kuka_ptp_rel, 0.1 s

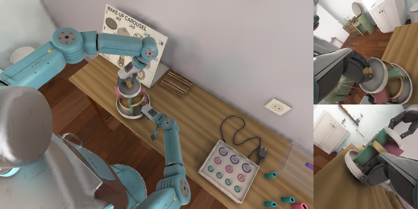R joints 39 12 -59 63 103 -38 -79, 456 66 45, 8 46 -88, 15 87 47, 1, tips 15 36 124, 24 51 125, 6 52 124. L joints 94 11 -104 59 109 -112 -162, 471 157 229, 0 -1 -100, 87 -49 1, 20, tips 16 -30 124, 24 -64 124, 7 -67 125. Torso joints 390. Base. Camera 172 -249 923, 37 29 -88, 63 -78 1

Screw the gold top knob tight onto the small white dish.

R: GRIP(0.0)
L: PTP_REL {A1 0.05, A2 0.21, A3 0.21, A4 0.23, A5 0.00, A6 0.04, A7 -0.30}
L: GRIP(20.2)
L: SET_thumb({thumb_x 0.0, thumb_y 3.1, thumb_z 0.0})
L: SET_index({index_x -0.1, index_y -2.2, index_z 0.1})
L: SET_middle({middle_x 0.0, middle_y -2.0, middle_z 0.0})
